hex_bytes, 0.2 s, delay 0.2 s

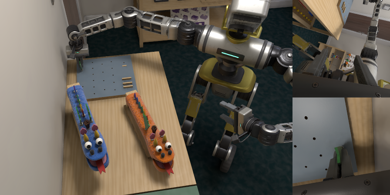R -348 1040 1129, 0 100 0, -99 0 -17, 4. L 322 904 712, -56 31 77, -17 -95 25, 56. Base. Camera 1107, 0 76 65, 100 -1 0

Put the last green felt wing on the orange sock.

9B56F07258138057CEFFF8008008008008008007DC800800800
